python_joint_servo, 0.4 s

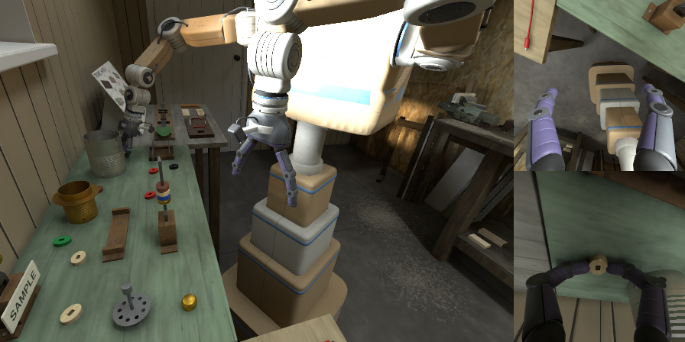R joints 78 69 -121 80 -30 -7 28, 394 -565 -1, 33 -9 -94, 27 96 0, 21, tips 0 -21 129, 0 17 130. L joints 106 10 -105 92 -77 14 -98, 392 117 189, 0 0 -100, 0 -100 0, 126, tips 0 75 146, 0 -74 147. Torso joints 550. Base. Camera 735 382 454, -68 -56 -48, -66 74 8
right.servo_j([1.366, 1.206, -2.109, 1.391, -0.520, -0.120, 0.483])
right.gripper.move(0.021)
right.move_thumb(0.000, -0.021, 0.129)
right.move_index(0.000, 0.017, 0.130)
left.servo_j([1.844, 0.168, -1.841, 1.605, -1.337, 0.249, -1.710])
left.gripper.move(0.126)
left.move_thumb(0.000, 0.075, 0.146)
left.move_index(0.000, -0.074, 0.147)
torso.move(0.550)
base.move(0.000, 0.000, 0.000)

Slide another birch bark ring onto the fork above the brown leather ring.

right.servo_j([1.568, 1.323, -2.044, 1.581, -0.757, -0.141, 0.371])
right.gripper.move(0.006)
right.move_thumb(0.000, -0.016, 0.127)
right.move_index(0.000, 0.010, 0.128)
left.servo_j([1.844, 0.170, -1.840, 1.608, -1.337, 0.248, -1.709])
